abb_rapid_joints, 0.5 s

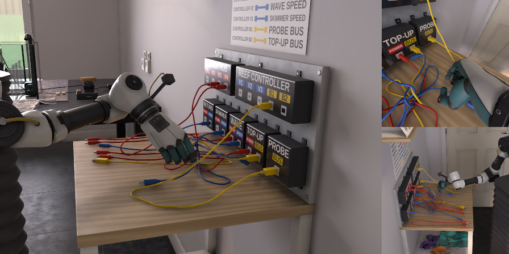R joints -4 26 101 -18 -84 119, 400 -489 49, 47 -11 -88, -24 -97 0, 12, tips 18 28 106, 18 66 107, 7 44 74, -10 40 66, -21 39 59. Torso joints 406. Base. Camera -236 -1115 373, 69 67 -26, 70 -72 1
MoveAbsJ [-4.3,26.5,101.4,-17.7,-84.1,118.7], vmax, fine, tool0;
g_MoveTo 11.7;
Set_thumb [17.7,28.2,106.2];
Set_index [17.6,66.0,107.5];
Set_middle [6.6,43.7,73.7];
Set_ring [-9.7,40.2,65.7];
Set_little [-21.3,39.1,59.2];
Set_torso [405.8];
Set_base [0.0,0.0,0.0];

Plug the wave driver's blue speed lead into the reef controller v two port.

MoveAbsJ [1.6,27.1,99.0,-17.7,-89.6,119.2], vmax, fine, tool0;
g_MoveTo 10.0;
Set_thumb [17.7,29.3,106.2];
Set_index [17.6,64.8,107.5];
Set_middle [6.6,43.8,73.8];
Set_ring [-9.7,40.2,65.8];
Set_little [-21.1,39.1,59.3];
Set_base [0.0,-0.1,0.0];
